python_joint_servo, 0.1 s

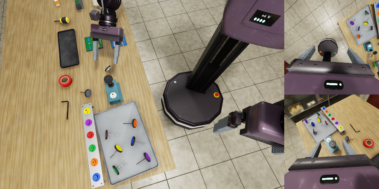R joints 64 137 -94 127 -16 15 81, 331 -505 202, 72 11 -68, 12 -99 -3, 72. L joints 136 -9 -123 66 -74 58 160, 510 -52 375, 0 0 -100, 0 -100 0, 110. Torso joints 744. Camera 618 -242 703, -36 -14 -92, -34 94 -1
right.servo_j([1.121, 2.394, -1.638, 2.218, -0.273, 0.262, 1.408])
right.gripper.move(0.072)
left.servo_j([2.379, -0.163, -2.147, 1.153, -1.295, 1.006, 2.785])
left.gripper.move(0.110)
torso.move(0.744)

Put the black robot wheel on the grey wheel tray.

right.servo_j([1.206, 2.373, -1.878, 2.168, -0.056, 0.297, 1.267])
right.gripper.move(0.067)
left.servo_j([2.379, -0.164, -2.148, 1.152, -1.295, 1.006, 2.784])
